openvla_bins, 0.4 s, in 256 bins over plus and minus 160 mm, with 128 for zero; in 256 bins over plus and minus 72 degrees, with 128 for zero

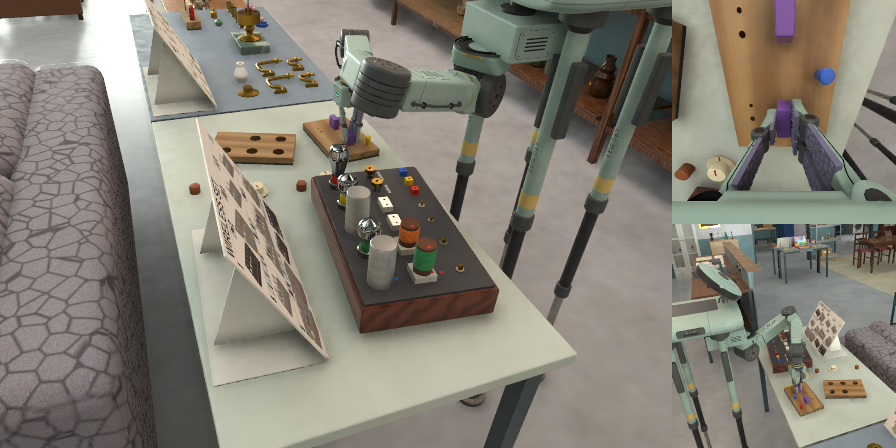R 37 -244 1462, -4 80 60, 91 -22 35, 15. Base. Camera 727, 3 -80 -60

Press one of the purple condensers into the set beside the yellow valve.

128 120 122 128 128 128 15 128 128 128
